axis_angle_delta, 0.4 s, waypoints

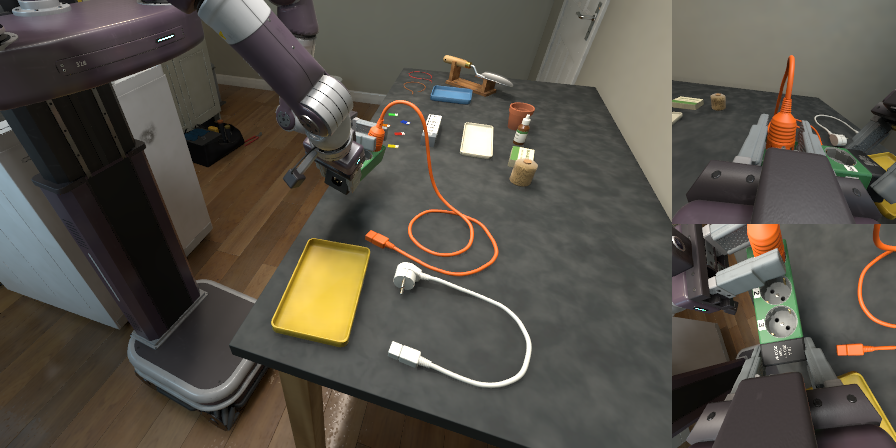R 495 98 976, -13 52 -85, 97 -11 -21, 55. L 522 221 1006, 99 -12 0, -12 -99 1, 44. Camera 745 -439 1362, -33 68 -65, 90 43 0

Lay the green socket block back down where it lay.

right position: 0.1 0.0 0.1; rotation: 0.91 -0.43 0.00 0.5; gripper: 4.4
left position: 0.1 0.0 -0.9; rotation: 0.11 0.99 0.01 11.7
